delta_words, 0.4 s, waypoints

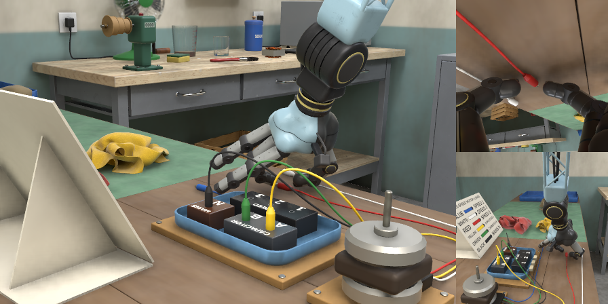R 105 319 1019, -19 88 43, -97 -10 -22, 30, tips 0 -28 158, 30 124 157, 0 25 160, -30 124 157. Base. Camera 333, 0 25 97, 100 -1 0

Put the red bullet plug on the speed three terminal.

R down 11 tipaway 0 close 2t500501500i500500500m500498500r500500500 B500500500
